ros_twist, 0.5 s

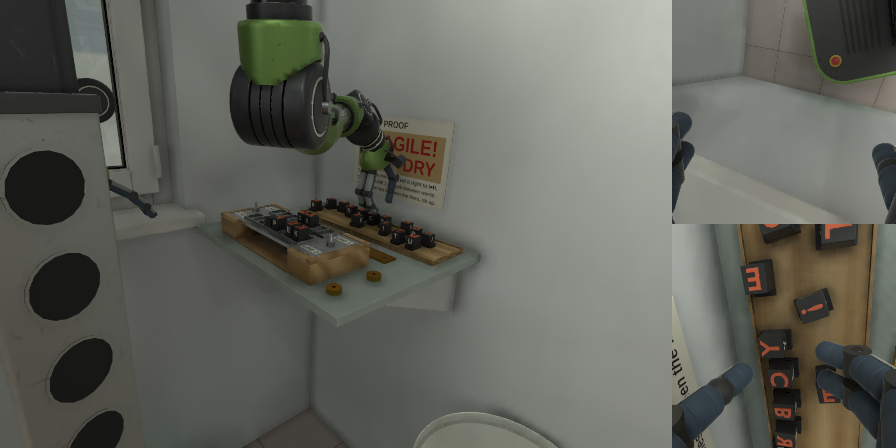R 553 -215 77, 19 -9 -98, -90 39 -21, 46, tips 0 -32 146, 12 31 147, -12 32 147. L 154 193 52, 32 -11 -94, -88 32 -34, 126, tips 0 75 145, 12 -74 147, -12 -74 147. Base. Camera -312 -472 309, 87 37 -31, 41 -91 4

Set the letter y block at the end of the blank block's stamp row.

right_twist: {linear: {x: 0.012, y: -0.010, z: -0.003}, angular: {x: 0.00, y: -0.01, z: 0.00}}
right_gripper: {position: 0.046}
right_thumb: {thumb_x: 0.000, thumb_y: 0.000, thumb_z: 0.000}
right_index: {index_x: 0.000, index_y: 0.000, index_z: 0.000}
right_middle: {middle_x: 0.000, middle_y: 0.000, middle_z: 0.000}
left_twist: {linear: {x: 0.000, y: 0.000, z: 0.000}, angular: {x: 0.00, y: 0.00, z: 0.00}}
left_gripper: {position: 0.126}
left_thumb: {thumb_x: 0.000, thumb_y: 0.000, thumb_z: 0.000}
left_index: {index_x: 0.000, index_y: 0.000, index_z: 0.000}
left_middle: {middle_x: 0.000, middle_y: 0.000, middle_z: 0.000}
cmd_vel: {linear: {x: 0.000, y: 0.000}, angular: {z: 0.000}}
